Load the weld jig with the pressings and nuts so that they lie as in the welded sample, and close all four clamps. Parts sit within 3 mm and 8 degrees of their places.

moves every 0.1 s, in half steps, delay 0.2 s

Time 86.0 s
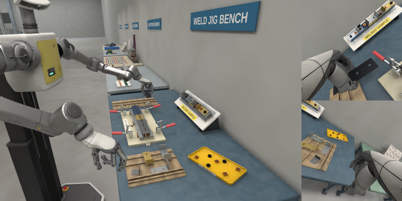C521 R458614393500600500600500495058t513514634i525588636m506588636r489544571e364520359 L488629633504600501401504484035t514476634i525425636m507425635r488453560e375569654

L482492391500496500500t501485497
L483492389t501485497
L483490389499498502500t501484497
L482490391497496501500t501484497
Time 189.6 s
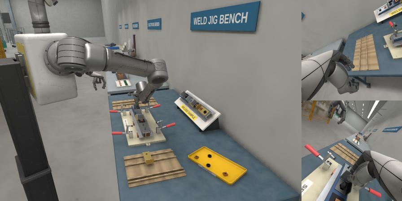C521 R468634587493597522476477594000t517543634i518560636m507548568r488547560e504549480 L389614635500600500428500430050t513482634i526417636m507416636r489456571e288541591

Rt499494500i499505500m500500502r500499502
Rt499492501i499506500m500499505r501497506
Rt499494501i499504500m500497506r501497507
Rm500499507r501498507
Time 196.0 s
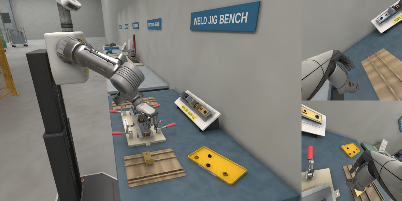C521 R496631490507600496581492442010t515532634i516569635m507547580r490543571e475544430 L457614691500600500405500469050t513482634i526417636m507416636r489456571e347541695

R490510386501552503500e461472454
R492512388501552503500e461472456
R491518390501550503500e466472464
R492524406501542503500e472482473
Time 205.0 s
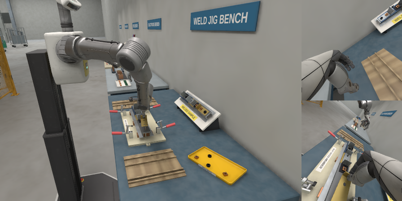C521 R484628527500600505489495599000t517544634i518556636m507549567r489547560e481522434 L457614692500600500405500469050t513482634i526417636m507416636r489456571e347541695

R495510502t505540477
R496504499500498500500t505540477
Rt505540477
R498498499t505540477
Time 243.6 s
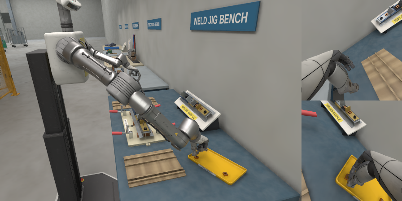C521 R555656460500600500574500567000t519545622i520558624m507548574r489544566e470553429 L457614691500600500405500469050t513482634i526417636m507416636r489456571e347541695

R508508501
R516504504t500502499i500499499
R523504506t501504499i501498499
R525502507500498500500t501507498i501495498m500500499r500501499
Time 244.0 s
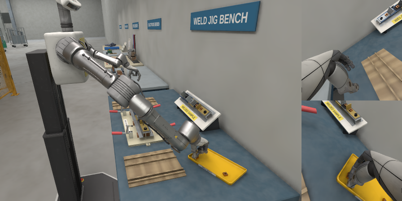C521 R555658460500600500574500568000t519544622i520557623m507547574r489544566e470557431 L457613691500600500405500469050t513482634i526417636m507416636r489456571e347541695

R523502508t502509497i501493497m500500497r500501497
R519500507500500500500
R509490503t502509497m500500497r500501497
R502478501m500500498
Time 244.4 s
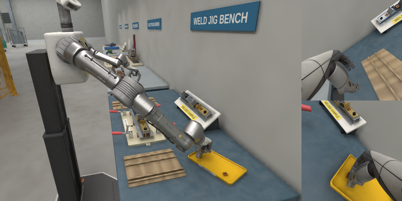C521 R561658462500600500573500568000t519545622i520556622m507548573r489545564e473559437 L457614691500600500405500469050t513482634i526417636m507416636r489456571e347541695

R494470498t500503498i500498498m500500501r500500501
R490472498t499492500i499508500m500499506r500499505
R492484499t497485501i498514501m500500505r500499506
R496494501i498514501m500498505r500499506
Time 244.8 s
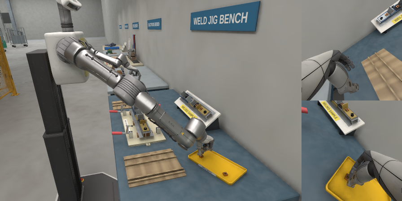C521 R562655462500600500573500568000t519545622i520557623m507548570r489546562e474556436 L457614691500600500405500469050t513482634i526417636m507416636r489456571e347541695

Ri499508501m500499504r500499505
Rm500500505
Rt500498499r500499502
hold
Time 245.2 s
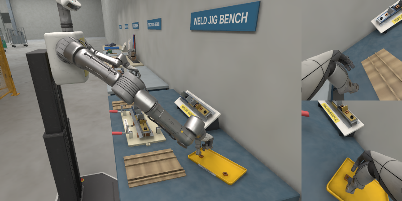C521 R561653462500600500573500568011t516531623i518571623m507546577r489544569e474554434 L457614691500600500405500469050t513482634i526417636m507416636r489456571e347541695

hold
hold
hold
R497512497500504500500
R497526497500506500500
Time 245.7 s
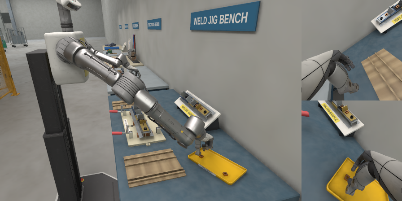C521 R561653462500600500573500568013t516529622i518572624m507547580r489543571e474554434 L457613691500600500405500469050t513482634i526417636m507416636r489456571e347541695

R496530499500506500500
R498522499
R498516499
R498512499
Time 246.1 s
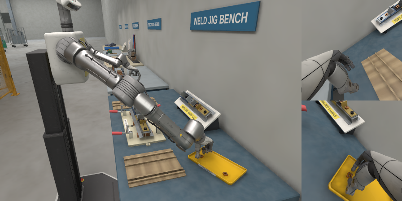C521 R561658462500600500576500565013t516529622i518572624m507547580r489543571e473558436 L457614691500600500405500469050t513482634i526417636m507416636r489456571e347541695

R498506499
R496504499
hold
Ri499501501
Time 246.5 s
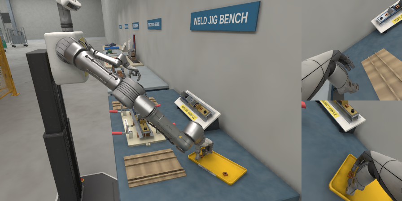C521 R561660462500600500576500565013t516529622i518571623m507547580r489543571e473561438 L457614691500600500405500469050t513482634i526417636m507416636r489456571e347541695

Rt500501501i500500501
Rt500504501i500496501
Rt501504500
Rt501505500i500496501
Rt501505500i501496501
Rt501505500i501496500
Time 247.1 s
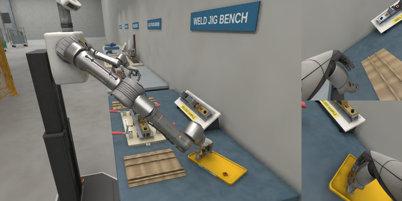C521 R561660462500600500576500565009t517532622i518568623m507547580r489543571e473561438 L457614691500600500405500469050t513482634i526417636m507416636r489456571e347541695

Rt500501500i500499500
Rt500503498i500497498m500500499r500500499
Rt501506497i501494497m500500497r500500497
Rt500509497i501492497m500500496
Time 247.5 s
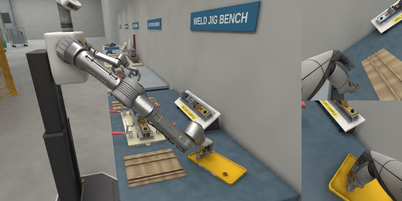C521 R561660462500600500576500565005t517535623i519567624m507547580r489543571e473561438 L457614691500600500405500469050t513482634i526417636m507416636r489456571e347541695

R496500499t500508498r500500497
R496492499t500508498m500500497r500500497
R496484499t500507498m500500497r500500497
R498470499t500507498m500500497r500500497
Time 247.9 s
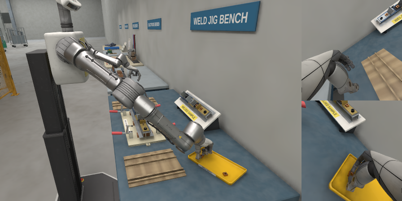C521 R561660462500600500576500565003t517536622i519566622m507547577r489543568e473561438 L457614691500600500405500469050t513482634i526417636m507416636r489456571e347541695

R496462499t500507498m500500497r500501497
R496470499
Rt500507497m500500497r500501497
Rt500507497m500500497
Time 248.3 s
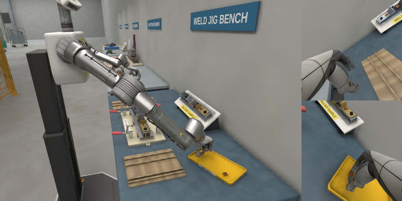C521 R561655462500600500576500565003t517536622i518566623m507547573r489544564e473556435 L457614691500600500405500469050t513482634i526417636m507416636r489456571e347541695

Rt500507497r500501498
R497496501500498500500t500507498m500501498
R494476506500496500500
R486454516500490500500t500507498m500501499r499501499
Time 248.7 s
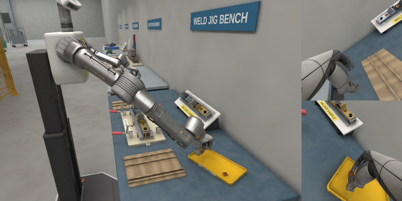C521 R561654462500600500576500565003t517536621i518566623m507547570r489545561e473554434 L457614691500600500405500469050t513482634i526417636m507416636r489456571e347541695

R469444540500476500500
R451444565500462500500
R439452580502452501500
R434462589501448503500
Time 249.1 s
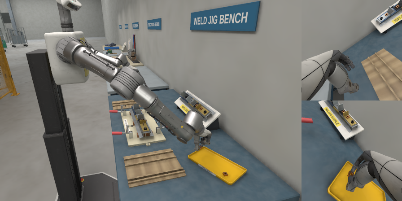C521 R558647466500600500570500572004t517536622i518566623m507548568r489546560e473547430 L457613691500600500405500469050t513482634i526417636m507416636r489456571e347541695

R430472592501446503500
R432476592501446503500
R430480592501444503500
R430482594501444503500
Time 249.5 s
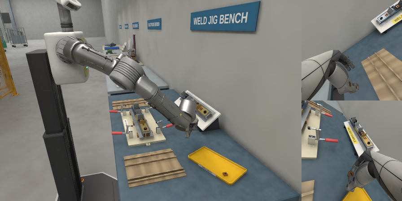C521 R545639484501600499540500592004t517536622i518566623m507548568r488546560e475538429 L457614691500600500405500469050t513482634i526417636m507416636r489456571e347541695

R430482594501444503500
R429482596501444503500
R430482594501444503500
R430482594501444503500
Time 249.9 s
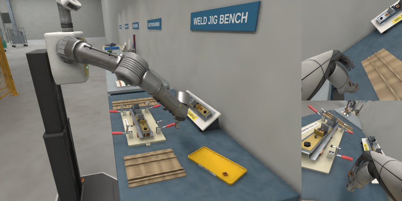C521 R531635504500600500502500600004t517536622i518566623m507548568r488546560e480535434 L457614691500600500405500469050t513482634i526417636m507416636r489456571e347541695

R430484594499446502500
R429482596500446500500
R430482594502444501500
R430482592501444503500
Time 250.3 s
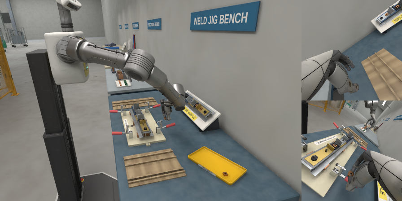C521 R517632523500600500463500593004t517536622i518566623m507548568r488546560e487533445 L457614691500600500405500469050t513482634i526417636m507416636r489456571e347541695

R429482591499446502500t500507498m500501499
R428482593499446502500t500507498
R430484592499446502500t500507498
R430484592500446500500t500507498
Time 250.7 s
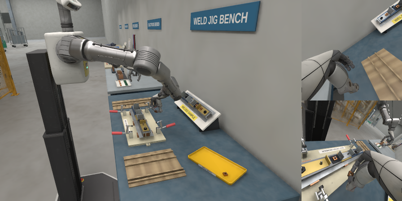C521 R502628543500600500430500571004t517536622i518566623m507548568r488546560e494532462 L457614692500600500405500469050t513482634i526417636m507416636r489456571e347541695

R429486591500446500500t500507498
R429488591500446500500t500507498
R429494589500446500500t500507498
R429502589500446500500t500508498
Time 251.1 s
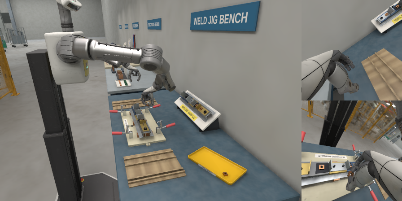C521 R488625563500600500407500538005t517536622i518566623m507549567r488546560e497533485 L457614692500600500405500469050t513482634i526417636m507416636r489456571e347541695

R430512587500448500500t500508498
R434524582500450500500t500508497
R447538564500460500500t500507497
R463548542500474500500t500507497
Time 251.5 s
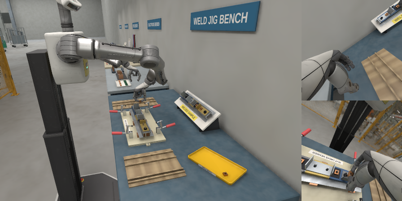C521 R474626582499600499400499499004t517536622i518566623m507549567r488546560e494536513 L457614692500600500405500469050t513482634i526417636m507416636r489456571e347541695

R481544518501486498500t500507498
R492534505t500507498
R499518497t500507498
R499504497t500507498
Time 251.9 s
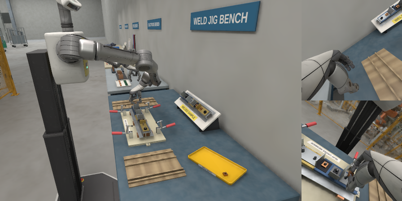C521 R466635593499600498403499478004t517536622i518566623m507549567r488546560e486544530 L457614692500600500405500469050t513482634i526417636m507416636r489456571e347541695

Rt500507498
Rt500507498
Rt500507498
Rt500507497
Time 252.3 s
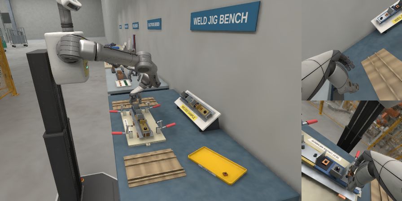C521 R466638593500600499403499477004t517536622i518566623m507549567r488546560e485545530 L457614691500600500405500469050t513482634i526417636m507416636r489456571e347541695

Rt500507497
Rt500507498
Rt500507498
Rt500507498
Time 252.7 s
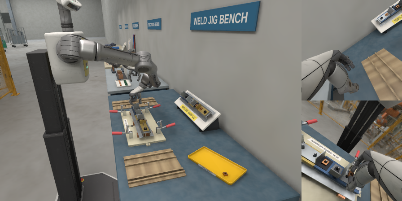C521 R466638593500600499403500477004t517536622i518566623m507549567r488546560e485545530 L457614692500600500405500469050t513482634i526417636m507416636r489456571e347541695

Rt500507498
Rt500507498
Rt500507498
Rt500507498
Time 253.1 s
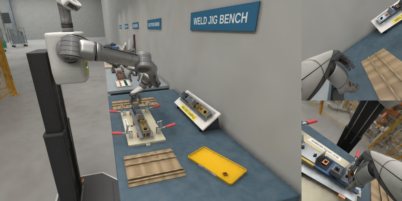C521 R466638593500600499403500477005t517536622i518566623m507549567r488546560e485545530 L457614692500600500405500469050t513482634i526417636m507416636r489456571e347541695

R498498495t500507498
Rt500507497
Rt500508497
Rt500508498
Rt500507498
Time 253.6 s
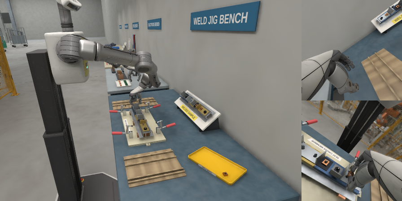C521 R466638593500600499403500477005t517536622i518566623m507549567r488546560e485545530 L457614692500600500405500469050t513482634i526417636m507416636r489456571e347541695

Rt500507498
R497500497t500507497
R498506495502500501500t500507497
R498510495504500501500t500507498
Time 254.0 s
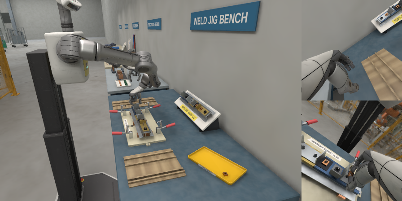C521 R466638593500600499403500477004t517536622i518566623m507549567r488546560e485545530 L457614692500600500405500469050t513482634i526417636m507416636r489456571e347541695

R498510495t500507498
R497510497t500507498
R499510497t500507498
R499510497t500507498
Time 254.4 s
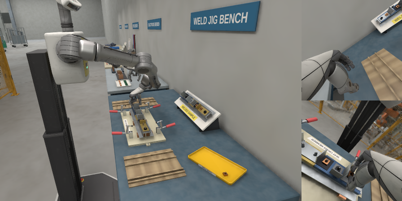C521 R465640593499600500403499477005t517536622i518566623m507549567r488546560e485547529 L457614692500600500405500469050t513482634i526417636m507416636r489456571e347541695

R499510497t500507498
R497508497t500507498
R497504497t500507498
Rt500508497
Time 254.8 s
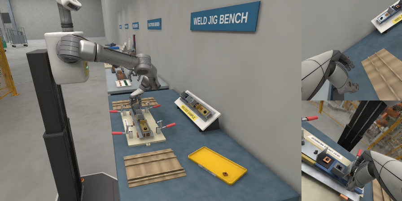C521 R465642593499600500403499477005t517536622i518566623m507549567r488546560e484549530 L457614692500600500405500469050t513482634i526417636m507416636r489456571e347541695

Rt500508497
R499498497t500508497
Rt500506498i501494498
Rt500502499i500498499
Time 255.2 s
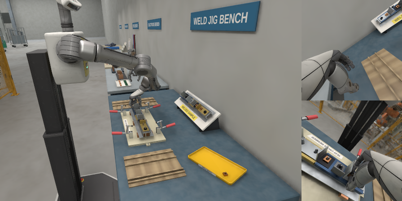C521 R465643593499600500403499477005t517536622i518566623m507549567r488546560e484549530 L457614692500600500405500469050t513482634i526417636m507416636r489456571e347541695

Rt500499500i500501500
hold
Rt500499500i500501500
Rt500499500i500501500
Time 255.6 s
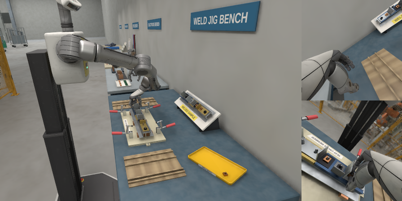C521 R465643593499600500403499477006t517535622i518567623m507549567r488546560e484549530 L457614692500600500405500469050t513482634i526417636m507416636r489456571e347541695

Rt500497500i500503500
Ri499504500
hold
Ri500501500
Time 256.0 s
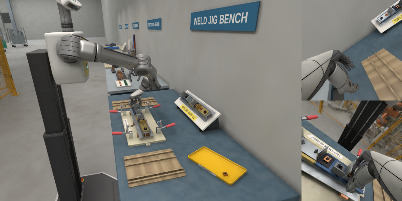C521 R465643593499600500403499477010t517533622i518569623m507549567r488546560e484549530 L457614692500600500405500469050t513482634i526417636m507416636r489456571e347541695

R499496497
R499478497
R497456497t500499500m500499504r500499503
R497436497m500498507r501498506e517452495
R497426497m500498508r501497507e517446500
